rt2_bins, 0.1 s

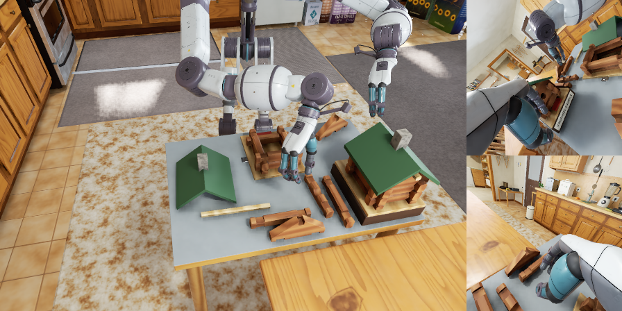R 823 155 125, 25 20 -95, 63 -78 1, 31, tips 21 32 154, 30 84 154, 6 84 154. L 555 442 174, 31 15 -94, -89 38 -24, 36, tips 22 -30 153, 30 -86 154, 5 -86 154. Base. Camera 1473 -38 823, -72 -2 -69, -2 100 0

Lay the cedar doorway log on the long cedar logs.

0 129 138 125 134 130 115 188 128 128 128 128 128 128 128 128 128 128 128 128 128 128 128 178 128 128 128 128 128 128 128 128 128 128 128 128
